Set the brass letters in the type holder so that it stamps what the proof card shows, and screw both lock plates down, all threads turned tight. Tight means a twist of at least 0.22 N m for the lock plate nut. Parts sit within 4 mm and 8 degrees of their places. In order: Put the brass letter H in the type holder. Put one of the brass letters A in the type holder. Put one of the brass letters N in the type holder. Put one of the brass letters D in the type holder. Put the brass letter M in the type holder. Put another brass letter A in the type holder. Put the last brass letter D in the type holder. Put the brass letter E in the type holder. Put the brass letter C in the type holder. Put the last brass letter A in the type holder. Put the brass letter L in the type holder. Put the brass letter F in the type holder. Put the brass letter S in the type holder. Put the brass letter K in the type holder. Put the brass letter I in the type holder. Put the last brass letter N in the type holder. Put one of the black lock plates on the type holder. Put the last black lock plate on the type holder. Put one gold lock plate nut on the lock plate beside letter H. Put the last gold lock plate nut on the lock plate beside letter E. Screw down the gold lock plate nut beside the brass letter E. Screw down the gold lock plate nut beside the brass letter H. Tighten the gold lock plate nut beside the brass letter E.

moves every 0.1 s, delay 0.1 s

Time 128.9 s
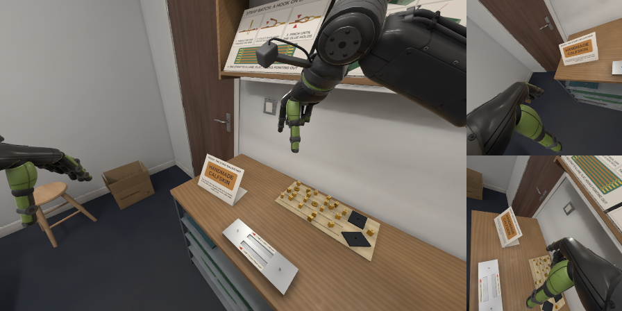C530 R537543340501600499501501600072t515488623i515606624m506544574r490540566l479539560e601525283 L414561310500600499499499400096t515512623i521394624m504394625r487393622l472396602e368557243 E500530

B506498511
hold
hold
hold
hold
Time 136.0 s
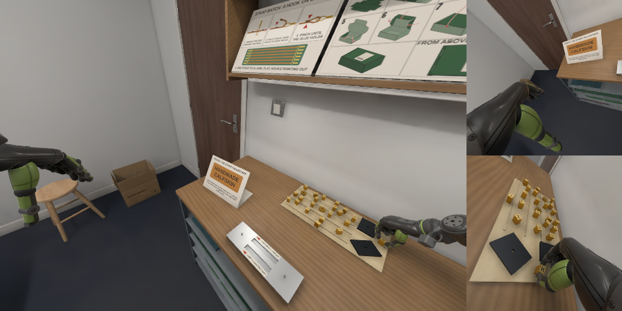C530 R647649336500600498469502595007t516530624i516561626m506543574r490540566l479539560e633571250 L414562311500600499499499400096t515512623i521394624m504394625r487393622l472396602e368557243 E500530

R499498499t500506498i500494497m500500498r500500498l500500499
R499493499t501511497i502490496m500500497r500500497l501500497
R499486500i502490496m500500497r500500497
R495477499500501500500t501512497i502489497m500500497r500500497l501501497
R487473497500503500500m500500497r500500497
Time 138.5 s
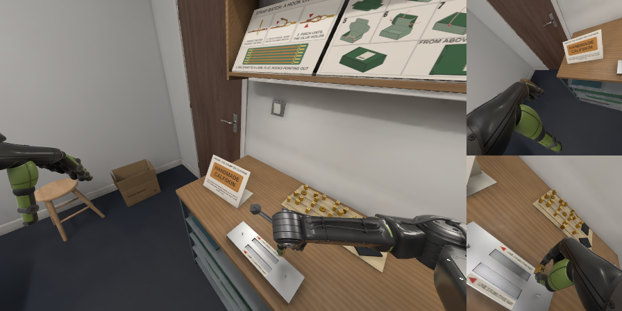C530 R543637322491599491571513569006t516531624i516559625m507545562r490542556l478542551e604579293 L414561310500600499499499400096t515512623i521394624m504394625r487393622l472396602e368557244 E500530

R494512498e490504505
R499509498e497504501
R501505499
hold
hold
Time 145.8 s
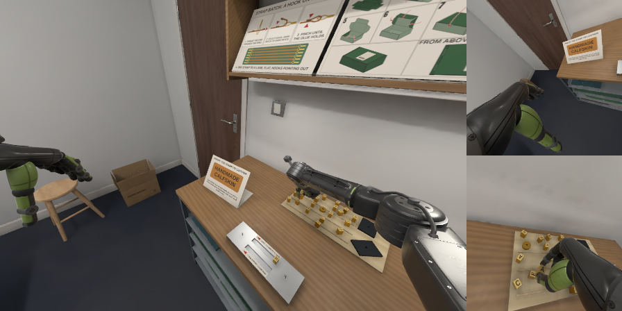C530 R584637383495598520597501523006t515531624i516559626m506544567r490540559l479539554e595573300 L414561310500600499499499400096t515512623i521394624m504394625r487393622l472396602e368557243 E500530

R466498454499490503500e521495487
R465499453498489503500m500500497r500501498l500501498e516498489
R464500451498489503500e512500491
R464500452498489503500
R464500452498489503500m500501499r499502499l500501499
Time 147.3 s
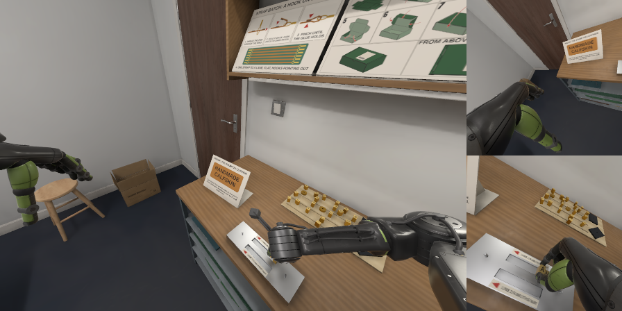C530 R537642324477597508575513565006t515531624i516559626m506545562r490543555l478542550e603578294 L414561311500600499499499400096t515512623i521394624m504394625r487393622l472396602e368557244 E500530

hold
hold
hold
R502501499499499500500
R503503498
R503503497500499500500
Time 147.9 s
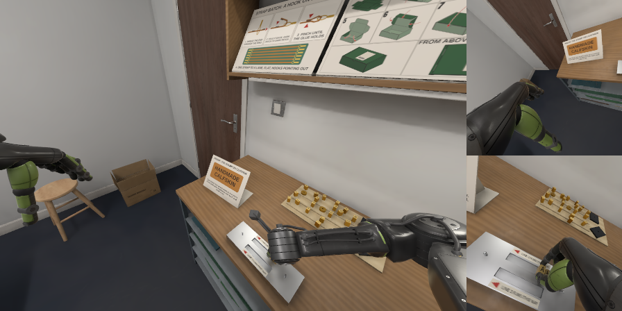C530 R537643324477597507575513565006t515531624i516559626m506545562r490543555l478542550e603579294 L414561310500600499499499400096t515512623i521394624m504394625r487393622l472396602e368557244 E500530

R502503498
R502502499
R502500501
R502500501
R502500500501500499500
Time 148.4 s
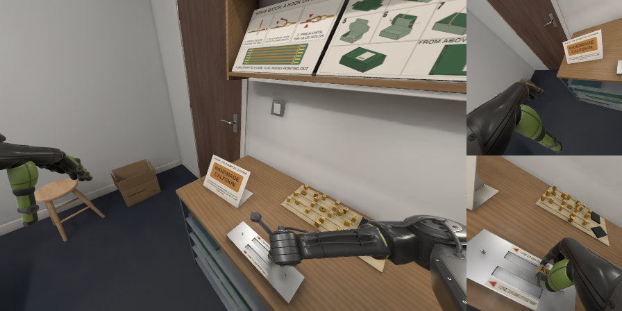C530 R538645324477597506574513566006t515531624i516559626m506545562r490543555l478542550e604580293 L414561310500600499499499400096t515512623i521394624m504394625r487393622l472396602e368557244 E500530

R502500499503500497500
R500501497505500495500
R499502496506500494500
R500503496506500493500
R500502496505500495500
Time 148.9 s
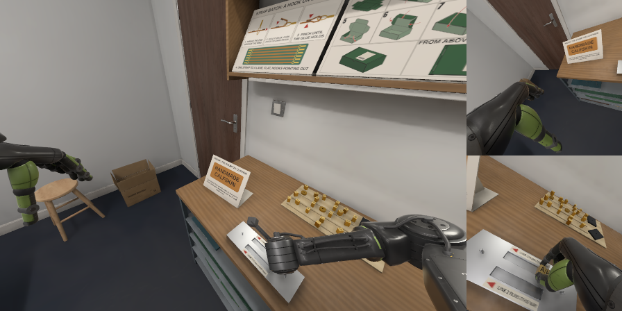C530 R538646323483598512575504566006t516531624i516559626m506545562r490543555l478542550e601581295 L414561311500600499499499400096t515512623i521394624m504394625r487393622l472396602e369557244 E500530

R500500497
hold
hold
hold
R501500499t501507498i501494498
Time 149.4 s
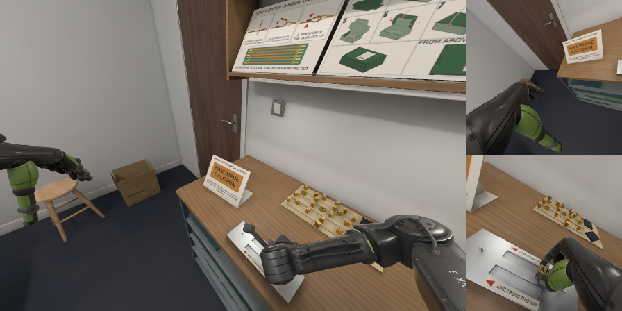C530 R538647323488598517575498566006t516531624i516559626m506545562r490543555l478542550e598583296 L415561310500600499499499400096t515512623i521394624m504394625r487393622l472396602e368557244 E500530

Rt500501500i500499500
Rt500498500i500502500
R501499499t500496500i500504500
R501496499t500494500i500508500m500500502r500499502l500499501e499495502
R501491499i499507500m500500504r500498504l500499503
R500486499t499499500i499504500m500499508r500498507l501498506
R501484499m500499505r500500505l501500504
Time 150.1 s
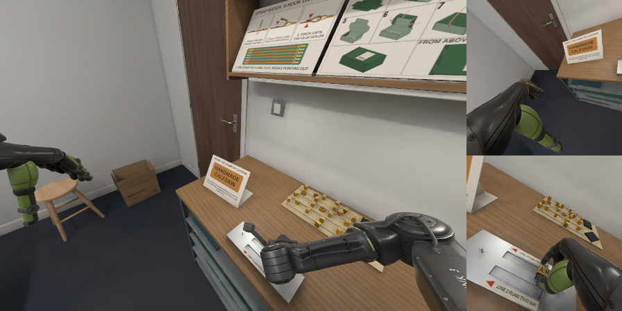C530 R538645323488598517575498566016t516525624i516567626m506545564r490542557l478541552e598581296 L414561311500600499499499400096t515512623i521394624m504394625r487393622l472396602e368557244 E500530

R501486500i500499500m500497505r500500503l501500502
R501490499m500499504r500500502l500500502
R501494499m500500504r500500502
Rr500500502
Rr500500502l500500502
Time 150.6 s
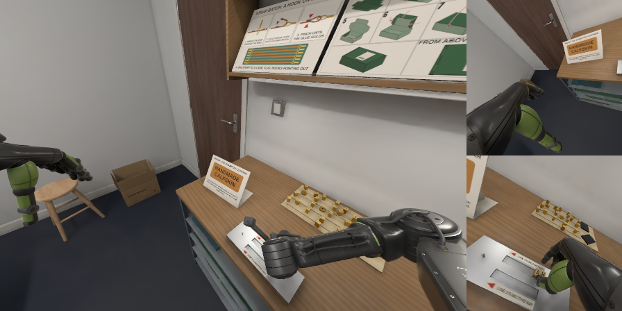C530 R538639323488598517575498566015t515526624i515568626m507543572r490541564l478540557e599579296 L414561310500600499499499400096t515512623i521394624m504394625r487393622l472396602e368557244 E500530

Rm500501501
Rr500499501l501500501 B500500501
Rr500499501 B501501508
Rl501499501 B503502522
B504504538
B506505551
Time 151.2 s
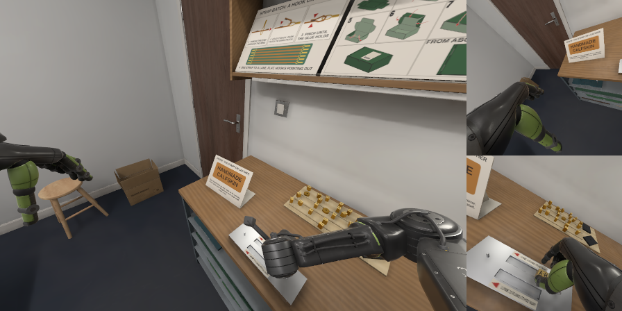C530 R538639323487598517575498566015t515526624i515568626m507544574r490540566l479540559e599579297 L414561311500600499499499400096t515512623i521394624m504394625r487393622l472396602e368557244 E500530

R499499499 B507506560
B508507567
B508507570
B508507569
B507507564
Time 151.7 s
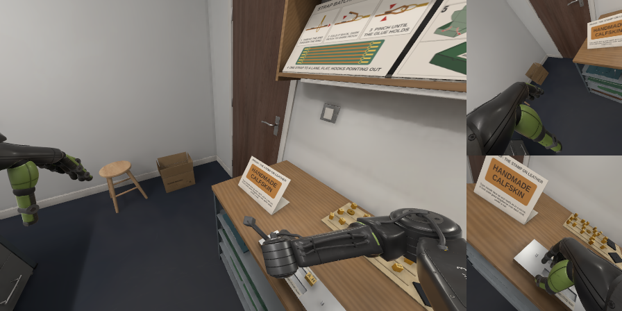C530 R538639323488598516575498566015t515526624i515568626m507544574r490540566l479539560e599579296 L414561310500600499499499400096t515512623i521394624m504394625r487393622l472396602e368557243 E500530

B506506555
B505504544
R502499499500500500500 B503503529
B501501513
hold
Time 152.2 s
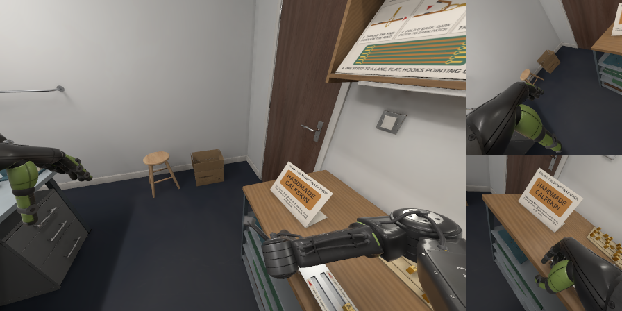C530 R538639322488598516575498566015t515526624i515568626m507544574r490540566l479539560e600579296 L415561310501600499499499400096t515512623i521394624m504394625r487393622l472396602e369557243 E500530

hold
hold
hold
hold
hold
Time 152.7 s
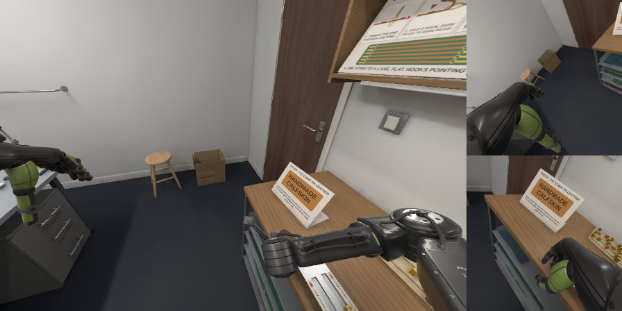C530 R538639323488598516575498566015t515526624i515568626m507544574r490540566l479539560e599579297 L414561311500600499499499400096t515512623i521394624m504394625r487393622l472396602e368557244 E500530

hold
hold
E496501
E478504
E449509
L501499499 E416514
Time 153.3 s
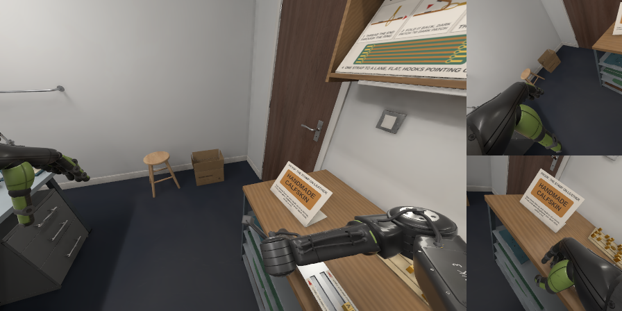C530 R536639324487598516573498568015t515526624i515568626m507544574r490540566l479539560e597578299 L412561308500600499501499400096t515512623i521394624m504394625r487393622l472396602e368557240 E498531

E386519
E365523
E354525
E354525
E366523
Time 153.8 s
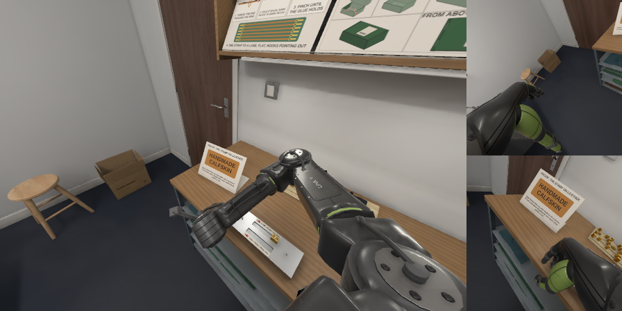C536 R475637327481598506522498598015t515526624i515568626m507544574r490540566l479539560e540576341 L382559244501600500557499418096t515512623i521394624m504394625r487393622l472396602e384554163 E464536

E389519
E421514
E455508
hold
hold
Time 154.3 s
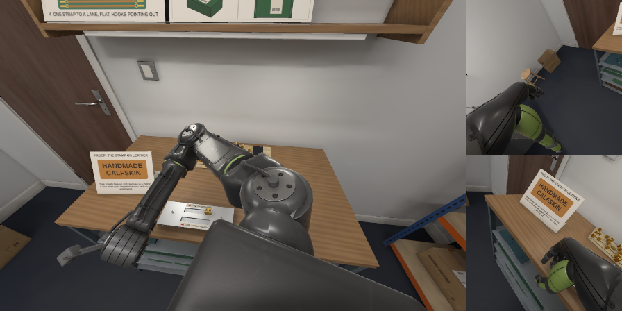C541 R426635298480598495466498594015t515526624i515568626m507544574r490540566l479539560e473574345 L392557178501600500592499462096t515512623i521394624m504394625r487393622l472396602e437552111 E431542

hold
hold
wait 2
R505499510500503500500t500496500i500504500
R509499523500507500500
R515500539500513500500
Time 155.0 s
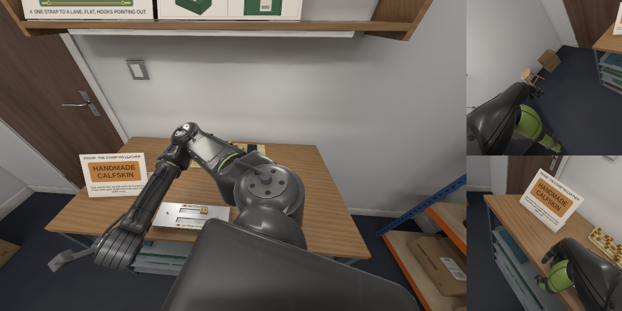C542 R425634298480598495465498594016t515525624i515568626m507544574r490540566l479539560e471574345 L393557176501600500593499464096t515512623i521394624m504394625r487393622l472396602e440552110 E430542

R520501552500517500500e538493524
R523501558499519500500e543489523
R523500558500519500500e545490521
R522499558500519500500e544491516
R522500558500520500500e541491512
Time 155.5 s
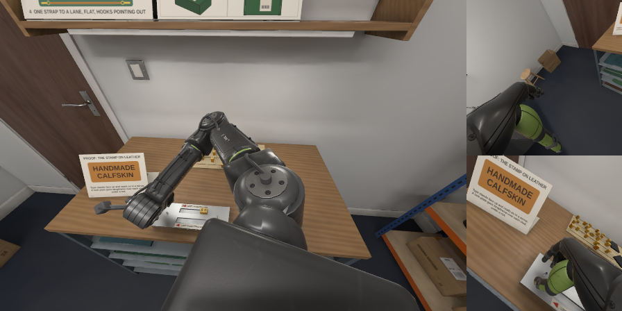C542 R436635324480598500495499600021t515522624i515571626m507544574r490540566l479539560e492570356 L393557176501600500593499464096t515512623i521394624m504394625r487393622l472396602e440552109 E430542

R522500559500520501500e540490509
R522500559500519501500
R522499558500519500500
R522500558500519500500
R522500558501519500500
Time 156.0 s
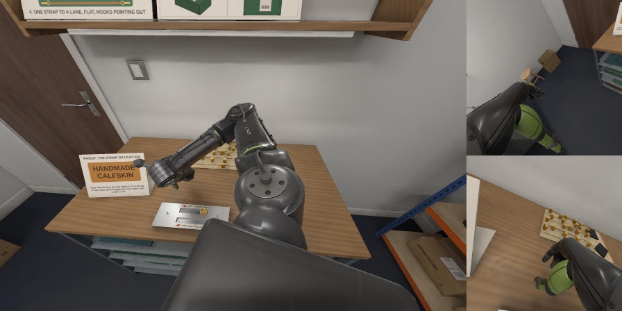C542 R448636357481598507532500595021t515522624i515571626m507544574r490540566l479539560e514566360 L393557176501600500593499464096t515512623i521394624m504394625r487393622l472396602e440552109 E430542

R522500558501520500500
R521500558500520500500
R521500558500519500500e507496500
R521499558500519500500e502497500
R522499558501519500500e497500500
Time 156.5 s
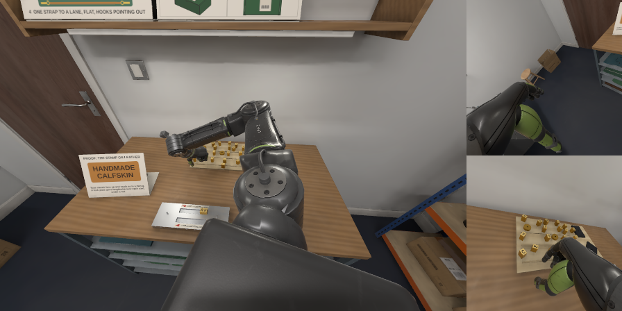C542 R460636389485598513564500577021t515522624i515571626m507544574r490540566l479539560e522564360 L393557176501600500593499464096t515512623i521394624m504394625r487393622l472396602e440552109 E430542

R521500557501519500500e488501501
R521500557501519500500
R519499553501518500500
R517499548500516500500
R512499534500511500500
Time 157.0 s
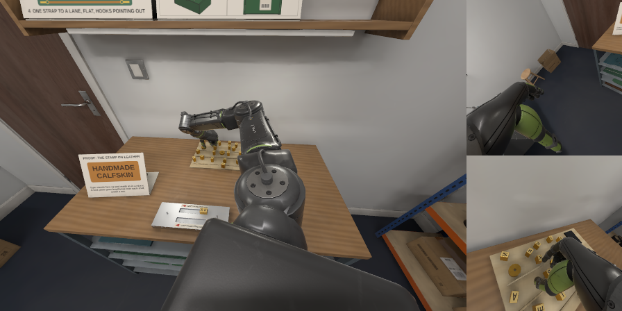C542 R472636421490598518587500549021t515522624i515571626m507544574r490540566l479539560e515564360 L393556176501600500593499464096t515512623i521394624m504394625r487393622l472396602e440552109 E430542

R508499520501507500500
R503499508
hold
R500499499501500500500
R501499499
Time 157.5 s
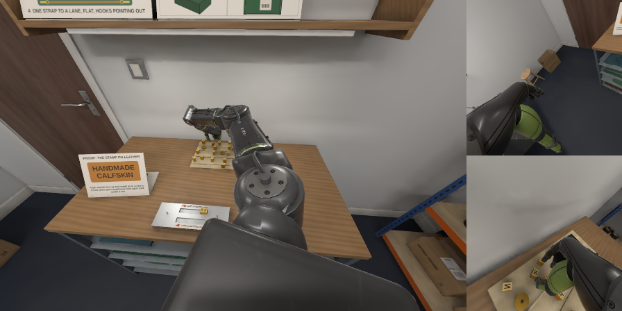C542 R476636431492598519592500538021t515522624i515571626m507544574r490540566l479539560e507567359 L393556176501600500593499464096t515512623i521394624m504394625r487393622l472396602e440552109 E430542

R500500499t501506500i500493500
R498506501
R496512502501499500500t500506500i500493500
R497514501t500505500i501493500
R499512500t500504500i501493500
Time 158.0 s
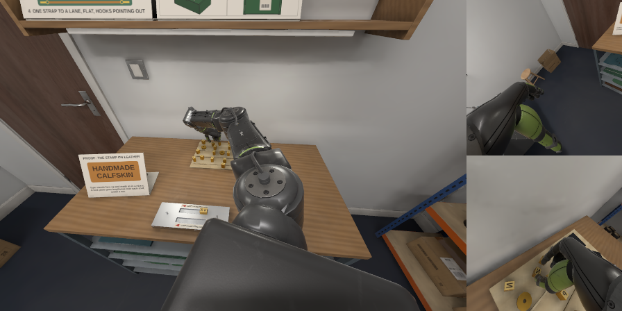C542 R475639432492598520592499538012t515528624i515565626m507544574r490540566l479539560e504569359 L393556176501600500593499464096t515512623i521394624m504394625r487393622l472396602e440552109 E430542

R500507500500499500500t500504500i501493500
R501503499t500501500i500496499
R501500499t500506498i500493497m500500499r500500499l500500499
Rt501511497i501490496m500500497r500500497l500500497
Rt501513496i502489496l501500497
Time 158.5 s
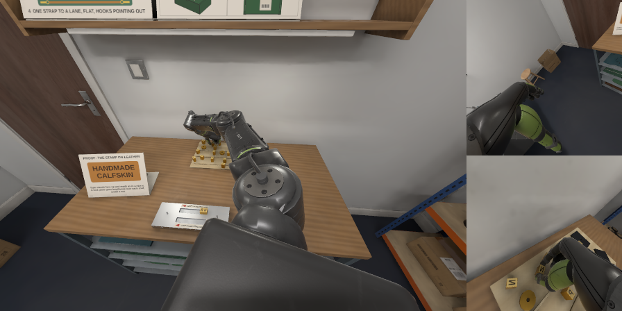C542 R475644432492598520592499539007t515530625i516559626m507544574r490540566l479539560e503571358 L393556176501600500593499464096t515512623i521394624m504394625r487393622l472396602e440552109 E430542

R500497499i502489496m500500497r500500497
R501491499m500500497r500500497l501501497
R501485499i502488496m500500497
R501478494500495500500m500500497r500500497l500500498
R500474488500487500500m500500497r500500497l500500498
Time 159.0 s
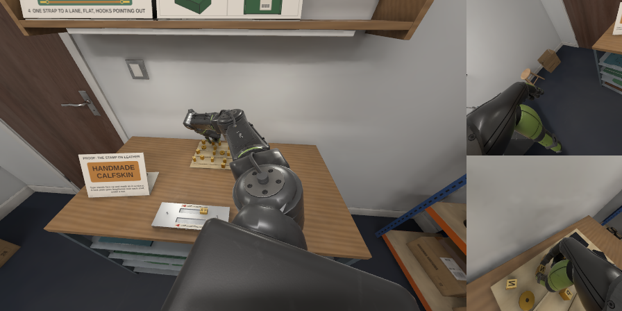C542 R475641432492598520592499539006t515531624i516559625m507544569r490540561l479540555e504570359 L393556176501600500593499464096t515512623i521394624m504394625r487393622l472396602e440552109 E430542

R501478481501478499500
R500487475501471499500m500500497r500501497l500501498
R500493471501468500500
R499496470501467500500m500500497l500501499
R498497470501467499500
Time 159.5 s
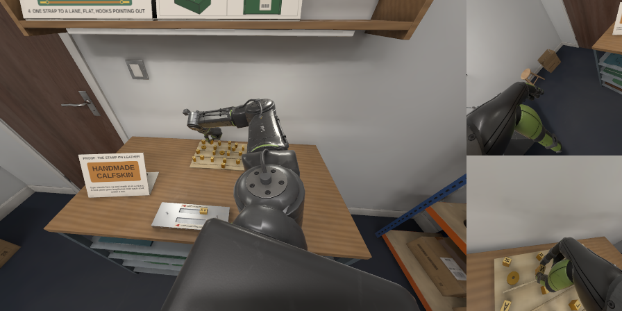C542 R474632422486598517567497574006t515531624i516559626m507544565r490541557l479540552e528562360 L393556176501600500593499464096t515512623i521394624m504394625r487393622l472396602e440552109 E430542

R498497470501467499500m500501498r500501499l500501499
R499497471501467500500
R499498471501467500500
R499498471501467500500r499502499e531493487
R499498472501467501500e528495487 Le501498500
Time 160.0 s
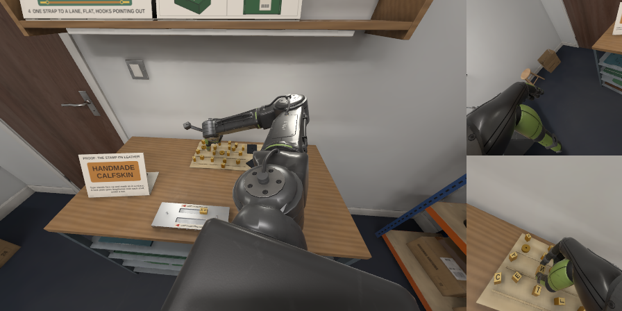C542 R472631406480598508510494599006t515531624i516559626m507545562r490541556l478542551e547557354 L393556176501600500593499464096t515512623i521394624m504394625r487393622l472396602e439552109 E430542

R499499472501467501500
R498499472501467501500
R498500471500467501500
R497498473500468501500
R498499478501474501500
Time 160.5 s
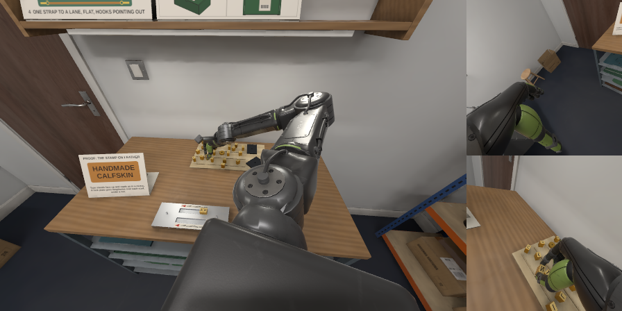C542 R471631389478597495450493586006t515531624i516559626m507545562r490543556l478542551e559553348 L393556176501600500593499464096t515512623i521394624m504394625r487393622l472396602e440552109 E430542

R498499483501480501500
R498499485500482501500
R498500486500483501500e494489502
R499500488501485500500e500499500
R499499489501486500500
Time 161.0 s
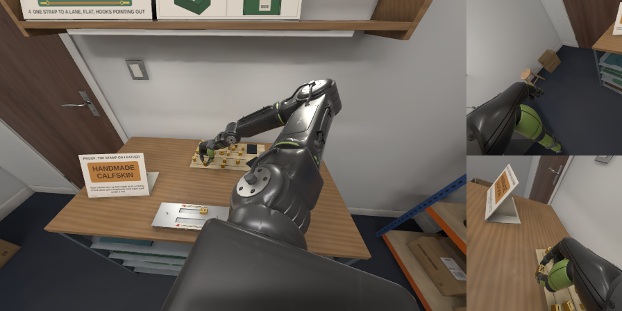C542 R471631379480597488420491559006t515531624i516559626m507545562r490543556l478542551e558545348 L393556176501600500593499464096t515512623i521394624m504394625r487393622l472396602e440552109 E430542

R499499488500486501500
R498499487500486501500
R498499483500481500500
R497499477500474500500
R496499472501469502500
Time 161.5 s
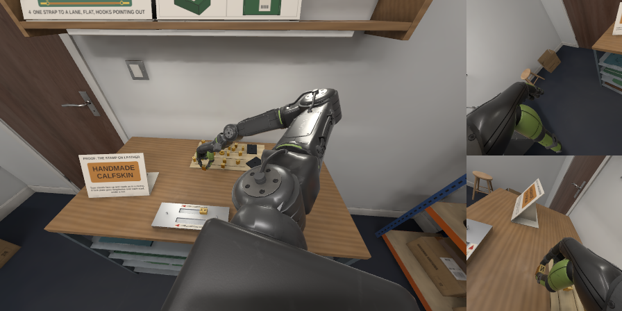C542 R470632372484597483406490533006t515531624i516559626m507545562r490543556l478542551e561552347 L393557176501600500593499464096t515512623i521394624m504394625r487393622l472396602e440552109 E430542

R497499471501467502500
R497499472500466501500
R497499471500466501500
R497500471500467501500
R496500471499467501500
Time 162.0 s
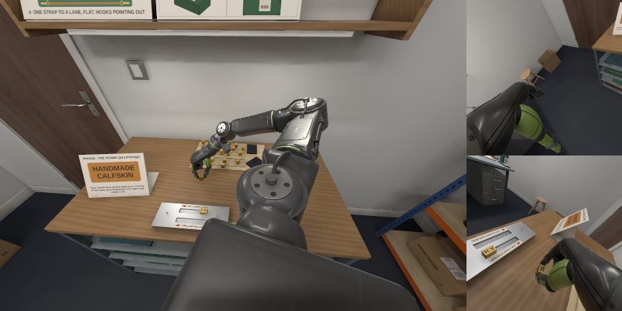C542 R469631356494597476405487473006t515531624i516559626m507545562r490543556l478542551e556558350 L393557176501600500593499464096t515512623i521394624m504394625r487393622l472396602e440552109 E430542

R496500471499467501500
R497500470499467501500
R497500470499468500500
R497500470499468500500
R497501470499467501500
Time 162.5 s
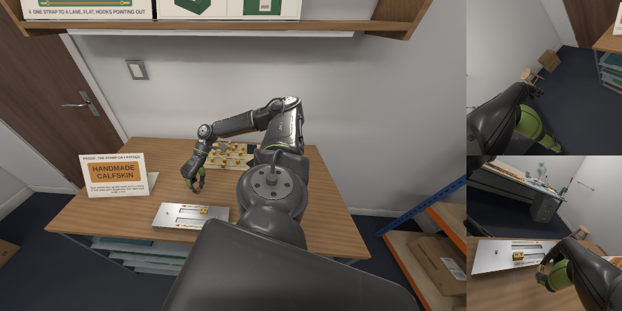C542 R467632340508597475439485422006t515531624i516559626m507545562r490543556l478542551e541559357 L393557176501600500593499464096t515512623i521394624m504394625r487393622l472396602e440552109 E430542

R497503470499467501500
R497507474499472500500
R498512482499481500500
R500513490500490500500
R501510496
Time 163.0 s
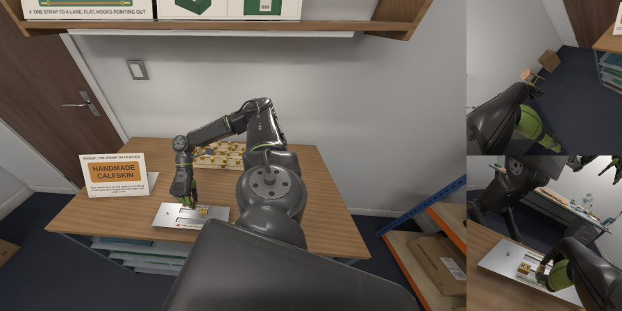C542 R466635327519596481487483402006t515531624i516559626m507545562r490543556l478542551e523562360 L393557176501600500593499464096t515512623i521394624m504394625r487393622l472396602e440552109 E430542

R501505500
hold
hold
R500499499500500500500
hold
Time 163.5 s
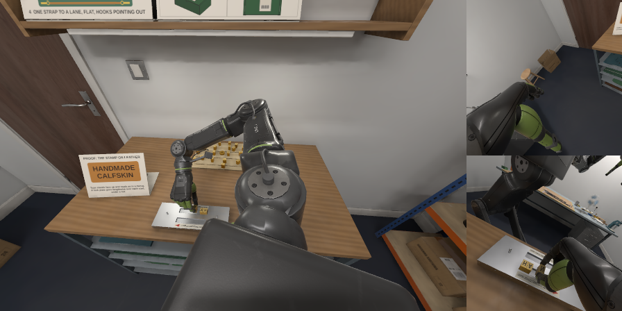C542 R466638326520596482490483402006t515531624i516559626m507545562r490543556l478542551e521563361 L393557176501600500593499464096t515512623i521394624m504394625r487393622l472396602e440552109 E430542

R502500500
R504501500500500501500
R506501499
R506501499500501502500
R506501499
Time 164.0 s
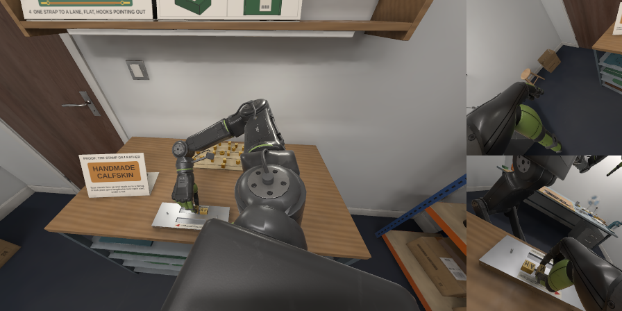C542 R468639325519596481490483402006t515531624i516559626m507545562r490543556l478542551e522563360 L393557176501600500593499464096t515512623i521394624m504394625r487393622l472396602e440552109 E430542

R504502499501500501500
R502503500
R501502501
R500500502
R500499502501500500500t502512497i501489497
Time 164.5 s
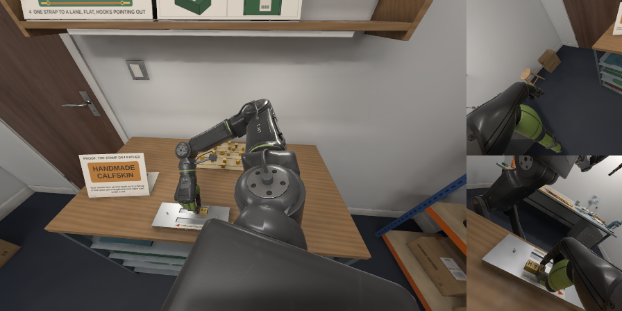C542 R469641326517597482490484402006t515531624i516559626m507545562r490543556l478542551e524563360 L393557176501600500593499464096t515512623i521394624m504394625r487393622l472396602e440552109 E430542

R500500501502500500500
R501501499505500500500
R501501498508500499500i502487496
R502501497509500499500
R502502496508500500500
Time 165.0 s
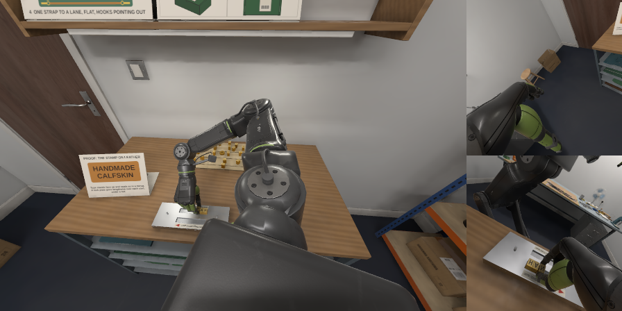C542 R469641326518598491490493401006t515532624i515560626m507545562r490543556l478542551e524563360 L393557176501600500593499464096t515512623i521394624m504394625r487393622l472396602e440552109 E430542

R502502497505500500500
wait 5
R501500499
hold
hold
R501500499t502510497i502489496
Rt501504499i501495499
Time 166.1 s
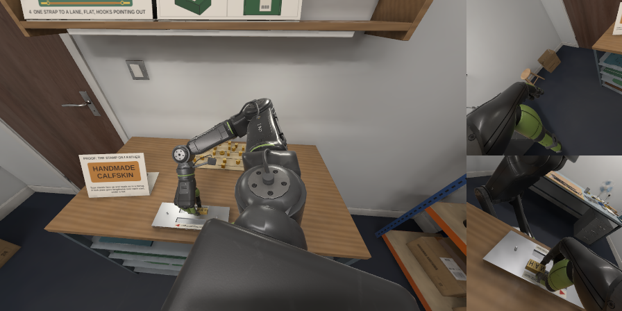C542 R469642325518598497490499400006t515532624i516560626m507545562r490543556l478542551e525562360 L393557176501600500593499464096t515512623i521394624m504394625r487393622l472396602e440552109 E430542

Rt500499500i500501500
R501498500t500498500i499503500
R501493500t500496500i499505500
R501487501501502500500t500490500i499513499m500500502r500499502l500499501
R505484509501513501500i500510500m500497505r500498506l501498505
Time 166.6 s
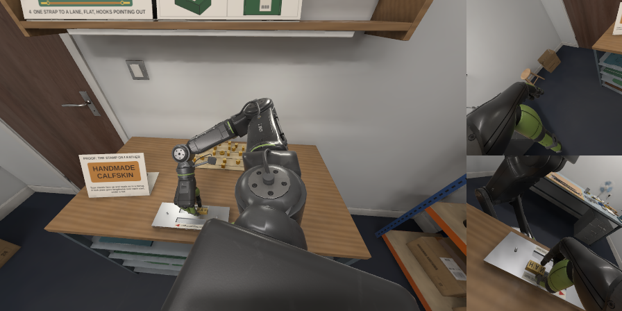C542 R470640325519598497490499401012t515527624i515563626m507545562r490543556l478542551e525562360 L393557176501600500593499464096t515512623i521394624m504394625r487393622l472396602e440552109 E430542

R510484517500525502500t500497500m500499505r500499504l500499504
R513489522500531503500i500501500m499498508r501497504l500499503
R513494523501533503500m499500506r501498504l500500502
R513497523501534502500m500500505e546497482 Le500499500
R512497523502534502500i500499500r500500502l501500502
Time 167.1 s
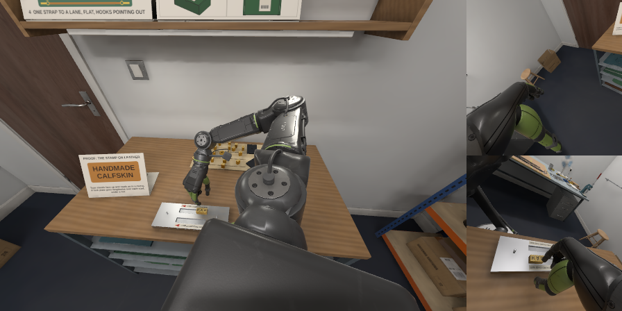C542 R475635335512599491443499418020t515522625i515572626m506543572r491539563l478540556e545558355 L393557176501600500593499464096t515512623i521394624m504394625r487393622l472396602e440552109 E430542

R512498523502534502500m500501502r499501502l501499503
R513499522502534502500
R513499522503534501500
R512499522503533501500
R512500522502533501500
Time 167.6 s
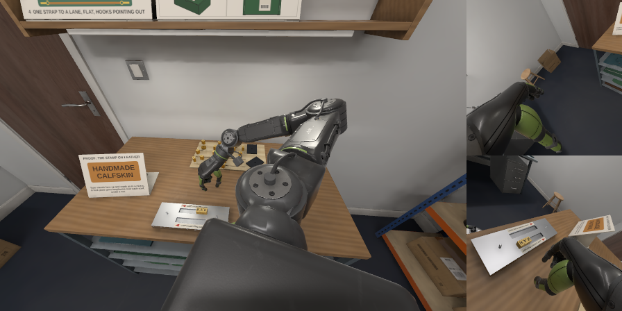C542 R481634347502600491405499470020t515522625i515572626m506544574r490540566l479539559e565555344 L393556176501600500593499464096t515512623i521394624m504394625r487393622l472396602e440552109 E430542

R512500522502533500500e516484485
R511500520503531500500e508481490
R509500518503528500500e503482494
R508500516502526499500e506495493
R508500516501525499500e513511489
